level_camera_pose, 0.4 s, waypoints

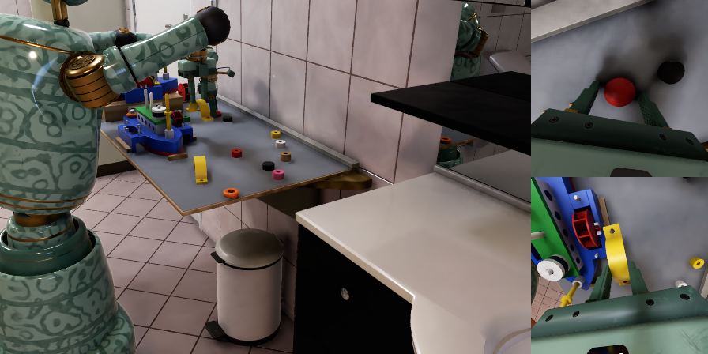R -205 416 1552, 1 100 0, 83 -1 56, 29. L -185 543 1835, 13 99 1, 5 0 -100, 70. Base. Camera 1331, 1 40 91, 100 -2 0
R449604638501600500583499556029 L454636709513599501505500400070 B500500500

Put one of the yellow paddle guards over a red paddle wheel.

R429602644500600500584500554024
